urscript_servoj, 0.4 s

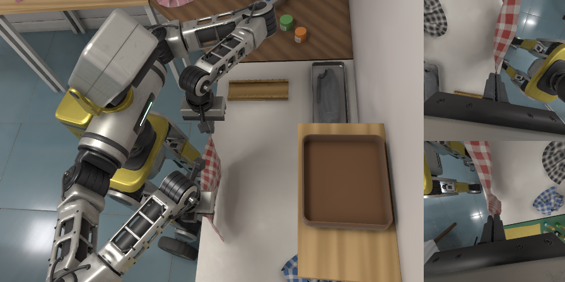R joints 127 55 -111 131 115 -81 -33, 307 -175 296, -3 7 -100, 97 25 -1, 2. L joints 94 28 -72 135 105 -98 33, 250 59 296, 2 -7 -100, -97 -24 0, 2. Torso joints 443. Base. Camera 592 -376 1222, -30 38 -88, 92 34 -17
servoj([2.2189, 0.9639, -1.9355, 2.2894, 2.0088, -1.4175, -0.5841]) # right
rq_move(251) # right
servoj([1.6355, 0.4869, -1.2521, 2.3546, 1.8240, -1.7138, 0.5707]) # left
rq_move(251) # left
set_torso([0.443])
set_base([0.000, 0.000, 0.0000])

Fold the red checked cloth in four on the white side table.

servoj([2.2183, 0.9619, -1.9371, 2.2898, 2.0072, -1.4179, -0.5822]) # right
rq_move(255) # right
servoj([1.6456, 0.4848, -1.2643, 2.3552, 1.8274, -1.7093, 0.5731]) # left
rq_move(254) # left
set_torso([0.445])
set_base([0.000, 0.000, -0.0001])
